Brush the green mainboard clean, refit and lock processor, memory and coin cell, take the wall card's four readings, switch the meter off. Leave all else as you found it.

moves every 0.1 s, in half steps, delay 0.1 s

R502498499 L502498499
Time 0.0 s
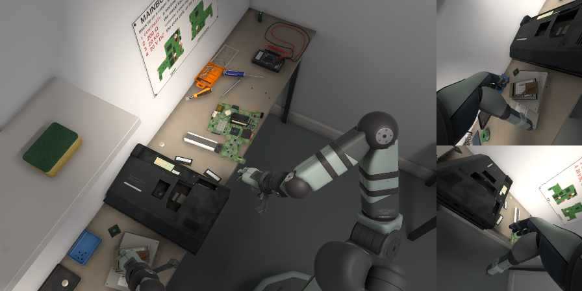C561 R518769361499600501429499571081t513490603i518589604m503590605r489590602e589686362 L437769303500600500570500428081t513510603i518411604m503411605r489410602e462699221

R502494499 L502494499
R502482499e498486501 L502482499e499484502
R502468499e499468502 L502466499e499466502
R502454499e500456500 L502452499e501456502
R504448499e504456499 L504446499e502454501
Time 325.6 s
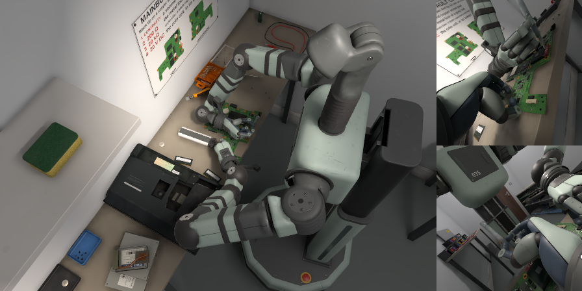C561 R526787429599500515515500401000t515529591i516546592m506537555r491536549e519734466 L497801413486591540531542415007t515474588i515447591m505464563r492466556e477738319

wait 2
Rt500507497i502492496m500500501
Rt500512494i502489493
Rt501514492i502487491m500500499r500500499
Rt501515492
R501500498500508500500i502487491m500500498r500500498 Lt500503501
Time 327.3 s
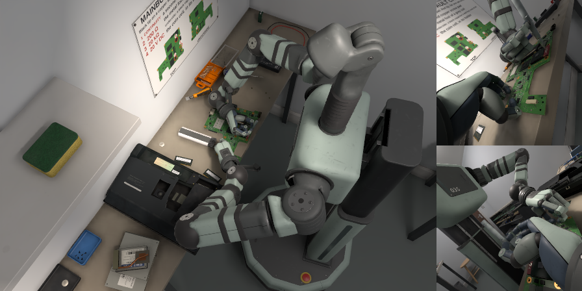C561 R525787426594500465465500406000t515530591i515546592m506537553r491537547e532733481 L497801413486591540531542415007t514475588i515447591m505464563r492466556e477738319

Lt500504502
Lt500503501
Lt500504502
Lt500503501
Lt500505502
Lt500504501
Lt500505501
Lt500504501
Ri503486490 Lt500505502
hold
Lt500504501
Lt500504501
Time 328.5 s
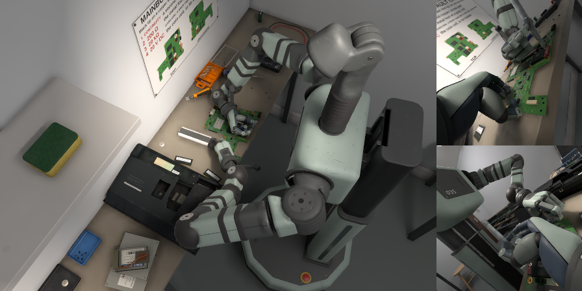C561 R524787426592500460460500408000t515530591i516546592m506537553r491537547e534733483 L497801413486591540531542415009t514477589i515447591m505464563r492466556e477738319

hold
Lt500505501
hold
hold
hold
Lt501505501
hold
hold
hold
hold
hold
hold
hold
hold
hold
hold
hold
hold
Rt500513493i503486489
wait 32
Rt499512493i503485488
hold
hold
hold
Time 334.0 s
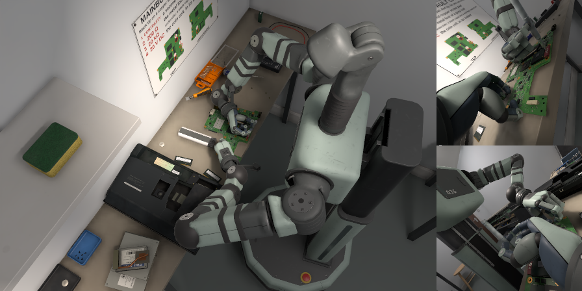C561 R524787426592500460460500408000t515530591i516546592m506537553r491537547e534733483 L497801413486591540531542415010t515478588i515447591m505464563r492466556e477738319

hold
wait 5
R503486497t499511495i503487490m500500499
R503472497t498509496i502488491
R501452498501500498500t499508497i502489492
R498438499506500492500t499507498i502490493
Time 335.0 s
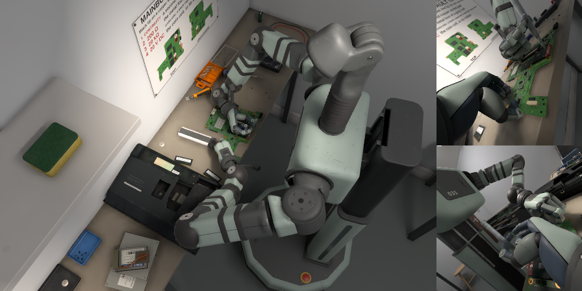C561 R524785426592500460460500408000t514530591i516546592m506537553r491537547e534731483 L497801413486591540531542415011t515478588i515447591m505464563r492466556e477738319

R492448500522502473500t500506498i501491494
R484466500539504452500i501492494
R480482501550504439500i499493495
R478490504555506434500t502506497i497495496
R477494506559508433500
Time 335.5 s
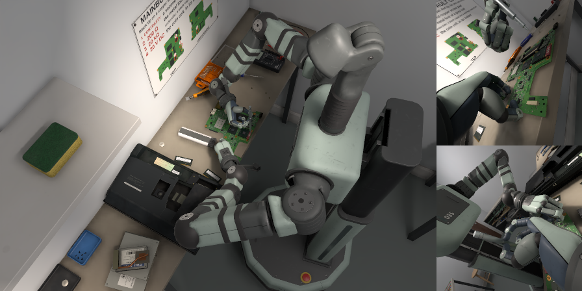C561 R521773427588482456463535414000t511529591i519544591m506537552r491537547e535719486 L497801413486591540531542415011t515478588i515447591m505464563r492466556e477738319

R475494509559510435500t503505497
R475494509559512435500t502505498
R478494510557516435500
R479494514558518437500
R478494520560520436500
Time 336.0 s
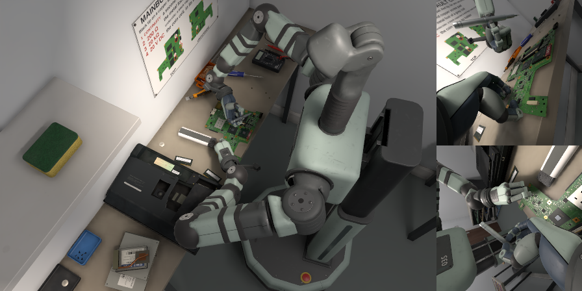C561 R514772429563463432495586449000t513529591i516546592m506537552r491537547e535710486 L497801413486591540531542415011t515478588i515447591m505464563r492466556e477738319

R479496522560520438500
R481498524560522438500
R482500527559526441500
R484500533559528443500
R485502537560530445500
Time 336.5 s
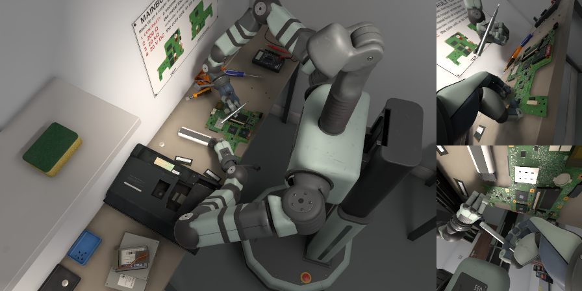C561 R507772435528481406543590494000t514529591i516546592m506537552r491537547e535701484 L497801413486591540531542415011t515478588i515447591m505464563r492466556e477738319

R486504541562532444500
R489508544562534446500
R492510546561536449500
R493512550561538450500
R495514551562540452500
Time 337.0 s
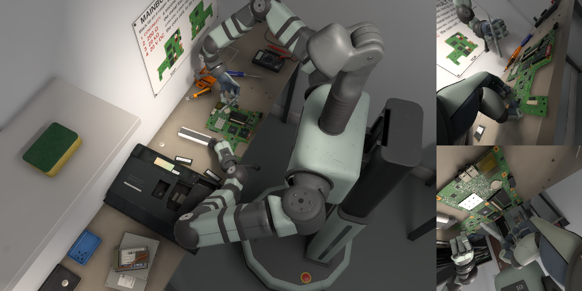C561 R503775446499529404583554515000t514529591i516546592m506537552r491537547e532693480 L497801413486591540531542415011t515478588i515447591m505464563r492466556e477738319

R497516552562542454500
R498518554562544454500 Lt500504501
R500522556561546457500t502505498
R504526555562548461500e476514480
R506530552562550463500
